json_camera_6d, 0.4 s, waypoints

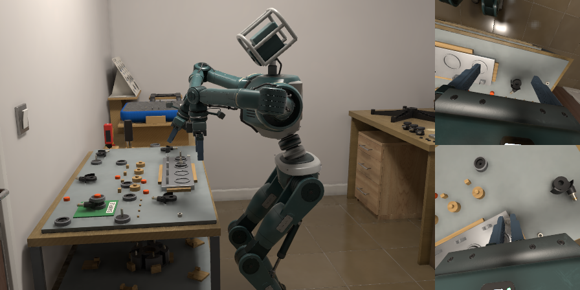R -215 -26 2055, -48 83 29, 16 -24 96, 14. L -65 28 1618, 2 97 24, 10 24 -97, 110. Base. Camera 585, -2 -97 -24
{"right": {"position": [-0.215, -0.026, 2.055], "rotation": [-0.861, -0.507, 0.023, 0.165, -0.237, 0.957], "gripper": 0.014}, "left": {"position": [-0.065, 0.028, 1.618], "rotation": [0.995, -0.039, 0.094, 0.100, 0.236, -0.967], "gripper": 0.110}, "base": [0.000, 0.000, 0.000]}

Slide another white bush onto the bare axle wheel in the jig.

{"right": {"position": [-0.168, 0.003, 2.014], "rotation": [-0.863, -0.504, 0.020, 0.161, -0.238, 0.958], "gripper": 0.000}, "left": {"position": [-0.065, 0.028, 1.618], "rotation": [0.995, -0.038, 0.094, 0.100, 0.237, -0.966], "gripper": 0.110}, "base": [0.000, 0.000, 0.000]}
